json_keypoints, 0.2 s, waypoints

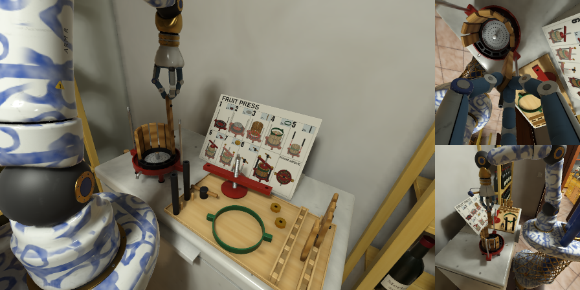R 461 170 315, -3 4 -100, 44 -89 -5, 6, tips 0 -16 147, 6 7 143, -6 7 143. Base. Camera 9 -330 514, 72 48 -50, 58 -81 5
{"arm": {"points": [465.1, 165.0, 434.5, 455.6, 182.0, 315.3, 467.2, 158.6, 313.9], "thumb": [0.0, -15.7, 146.7], "index": [6.1, 6.6, 143.5], "middle": [-5.7, 6.6, 143.2]}, "base": [0.0, 0.0, 0.000]}

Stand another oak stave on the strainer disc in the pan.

{"arm": {"points": [469.1, 165.2, 406.1, 458.8, 180.0, 287.0, 467.5, 162.0, 285.7], "thumb": [0.0, -4.1, 140.7], "index": [-0.1, -0.3, 139.3], "middle": [-0.4, -0.2, 139.1]}, "base": [0.0, -0.1, 0.000]}
